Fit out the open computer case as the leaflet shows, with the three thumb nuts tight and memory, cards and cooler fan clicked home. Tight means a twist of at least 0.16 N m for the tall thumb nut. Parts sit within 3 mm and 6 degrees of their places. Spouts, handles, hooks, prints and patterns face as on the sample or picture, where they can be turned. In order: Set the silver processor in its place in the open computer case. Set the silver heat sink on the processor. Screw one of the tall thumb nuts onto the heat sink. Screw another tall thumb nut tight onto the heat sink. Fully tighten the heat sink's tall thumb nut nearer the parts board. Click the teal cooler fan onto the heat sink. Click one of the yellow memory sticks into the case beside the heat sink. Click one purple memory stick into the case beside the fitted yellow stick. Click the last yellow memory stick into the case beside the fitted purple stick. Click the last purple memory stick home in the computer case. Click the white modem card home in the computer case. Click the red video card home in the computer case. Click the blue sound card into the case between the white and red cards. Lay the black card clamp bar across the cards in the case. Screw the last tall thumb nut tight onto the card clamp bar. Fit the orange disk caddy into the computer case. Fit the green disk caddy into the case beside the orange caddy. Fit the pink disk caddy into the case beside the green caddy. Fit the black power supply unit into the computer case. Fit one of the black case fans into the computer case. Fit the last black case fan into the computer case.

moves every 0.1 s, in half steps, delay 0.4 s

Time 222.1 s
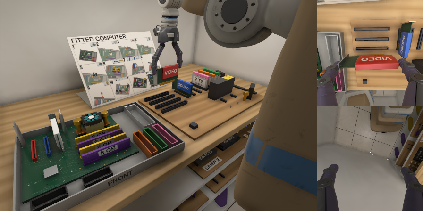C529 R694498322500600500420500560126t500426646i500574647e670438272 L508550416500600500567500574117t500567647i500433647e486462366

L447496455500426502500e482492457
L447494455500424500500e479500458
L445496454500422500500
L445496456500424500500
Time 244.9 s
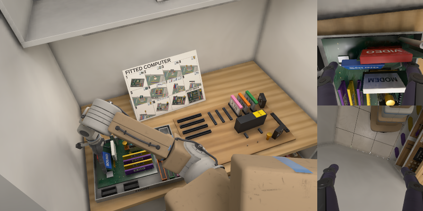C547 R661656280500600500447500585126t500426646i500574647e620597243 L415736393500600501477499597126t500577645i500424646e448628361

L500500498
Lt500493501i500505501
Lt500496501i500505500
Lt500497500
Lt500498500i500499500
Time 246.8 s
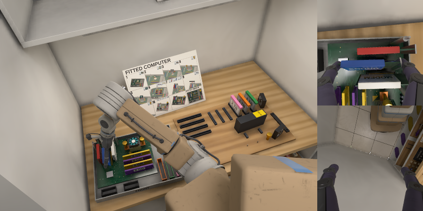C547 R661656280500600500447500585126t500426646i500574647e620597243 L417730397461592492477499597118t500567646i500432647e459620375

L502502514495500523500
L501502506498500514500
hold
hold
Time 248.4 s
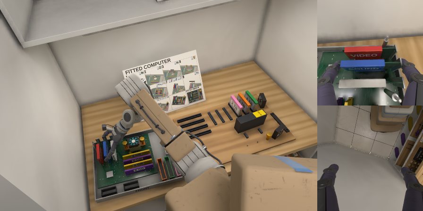C547 R661656280500600500447500585126t500426646i500574647e620597243 L417731404433573485476499597117t500567646i500433647e467631392

L502512498i500568492
L502516498t500455499i500569491
L503520495
L503522495
hold
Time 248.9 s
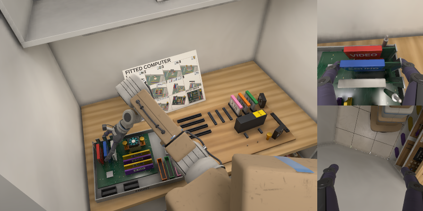C547 R661656280500600500447500585126t500426646i500574647e620597243 L417731404433573485476499597116t500566647i500433647e468631393

hold
hold
L504524497
L504526497
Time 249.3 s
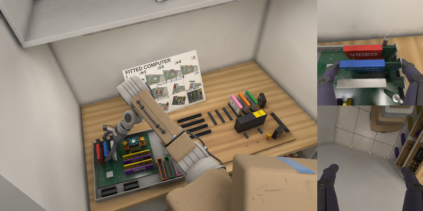C547 R661656280500600500447500585126t500426646i500574647e620597243 L417732404432572485477499597116t500566646i500433647e468632393

hold
L502520498
hold
hold
L502512498
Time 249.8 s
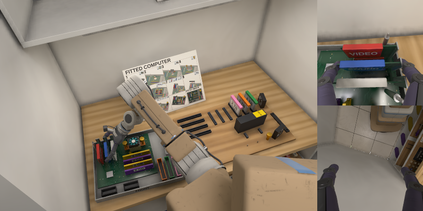C547 R661656280500600500447500585126t500426646i500574647e620597243 L417733404432572485476498597116t500566646i500433647e468633393

L500504498
L499496496
L499490496
hold
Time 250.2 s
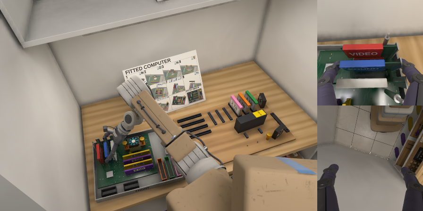C547 R661656280500600500447500585126t500426646i500574647e620597243 L417733404432572485476498597116t500566646i500433647e468633393

hold
hold
Lt500477503i500536503
L500492498t500499500i500500501
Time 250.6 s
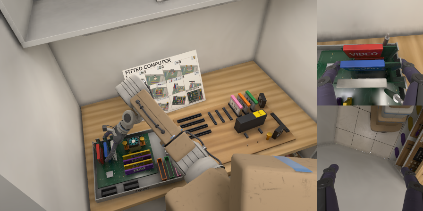C547 R661656280500600500447500585126t500426646i500574647e620597243 L417733404434573484476499597116t500566646i500433647e468632393

Lt500502500i500498500
L499492496t500504500i500497500
Lt500511499i500492498
Lt500510498i500491497
Lt500506499i500496499
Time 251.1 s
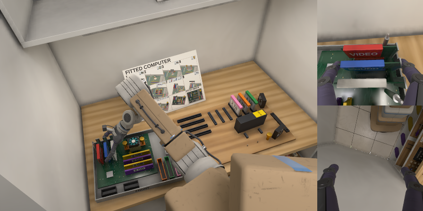C547 R661656280500600500447500585126t500426646i500574647e620597243 L417732404434573484476499597120t500568646i500430647e468631393

Lt500500501
L500496498501500494500t500498501
L502490498504502483500e484478474
L502488498506502473500
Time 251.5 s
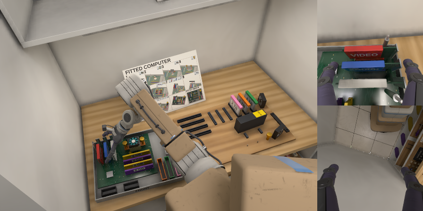C547 R661656280500600500447500585126t500426646i500574647e620597243 L417732404433573484476499597126t500578644i500423645e468631392

L504488497509500466500
L508488499509500464500
L510488501509500462500
L512492500509502462500
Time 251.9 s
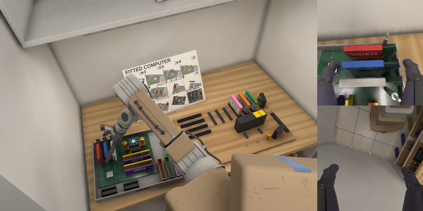C547 R661656280500600500447500585126t500426646i500574647e620597243 L417731404442580487477500597126t500576645i500424646e465626387

L512494500509502462500
L512498500509500462500
L512500500509500464500
L510502499508500469500
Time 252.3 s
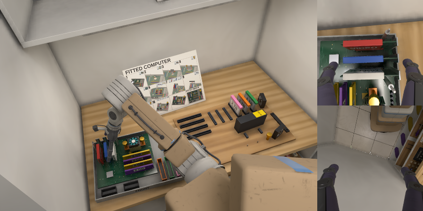C547 R661656280500600500447500585126t500426646i500574647e620597243 L420730405466594493477499597126t500576645i500424646e460621377

L506504497506500473500
L504502497503500481500
hold
L500498498502500498500
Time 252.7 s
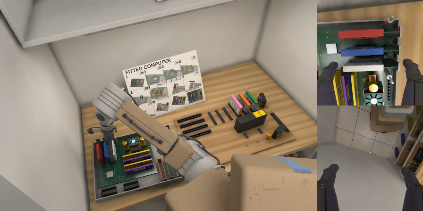C547 R661656280500600500447500585126t500426646i500574647e620597243 L424730406491600499477499597126t500576645i500424646e455622370

L500498498
hold
Lt500494501i500506501
hold
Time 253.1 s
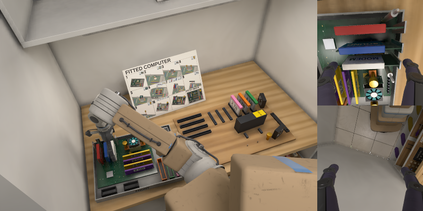C547 R661656280500600500447500585126t500426646i500574647e620597243 L425731406500600500478500597126t500576645i500424646e453624368

hold
Lt500496500i500505500
Li500505500
Lt500497500i500501500
Lt500498501i500506502
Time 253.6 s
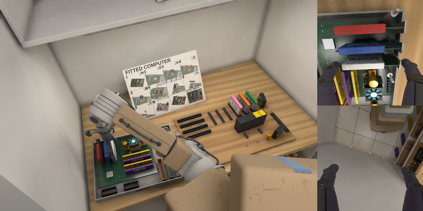C547 R661656280500600500447500585126t500426646i500574647e620597243 L424731406500600501478499597124t500570646i500430647e453624368

Lt500490503i500518504
Lt500483504i500530504
Lt500481504i500532504
Lt500480503i500532503
L498498498
L497496496
